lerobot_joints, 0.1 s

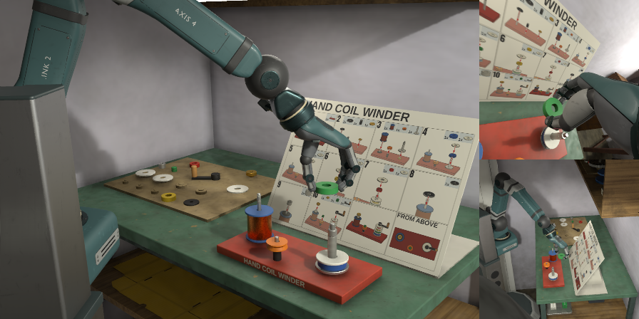R joints 77 11 118 14 0, 193 -494 156, 0 0 -100, 23 -97 0, 38, tips 15 19 124, 24 72 126, 7 71 125. Torso joints 608. Base. Camera -767 -462 495, 95 13 -29, 13 -99 -4
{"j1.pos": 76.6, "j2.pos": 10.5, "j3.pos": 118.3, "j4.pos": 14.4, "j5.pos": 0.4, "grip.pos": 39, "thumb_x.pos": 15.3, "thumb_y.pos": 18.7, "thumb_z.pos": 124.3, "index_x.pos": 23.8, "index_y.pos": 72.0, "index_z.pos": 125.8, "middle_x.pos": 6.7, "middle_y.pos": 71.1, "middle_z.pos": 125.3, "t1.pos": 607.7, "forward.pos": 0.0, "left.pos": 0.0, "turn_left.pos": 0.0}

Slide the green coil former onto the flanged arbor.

{"j1.pos": 82.2, "j2.pos": 9.2, "j3.pos": 118.1, "j4.pos": 15.9, "j5.pos": -0.1, "grip.pos": 24, "thumb_x.pos": 16.4, "thumb_y.pos": 35.1, "thumb_z.pos": 121.3, "index_x.pos": 22.7, "index_y.pos": 62.8, "index_z.pos": 124.0, "middle_x.pos": 6.5, "middle_y.pos": 63.3, "middle_z.pos": 123.1, "t1.pos": 607.7, "forward.pos": 0.0, "left.pos": 0.0, "turn_left.pos": 0.0}
